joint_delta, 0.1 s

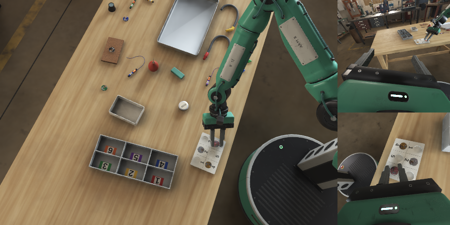R joints 28 113 -80 126 -6 20 -120, 317 -446 757, 44 55 -71, 78 -63 0, 25. L joints 22 46 -22 139 77 -46 151, 455 88 972, 38 -90 -21, -90 -31 -31, 110. Torso joints 516. Base. Camera 709 -393 1945, -27 -21 -94, -73 69 5

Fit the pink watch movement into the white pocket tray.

R502498496499500499497494 B500500500
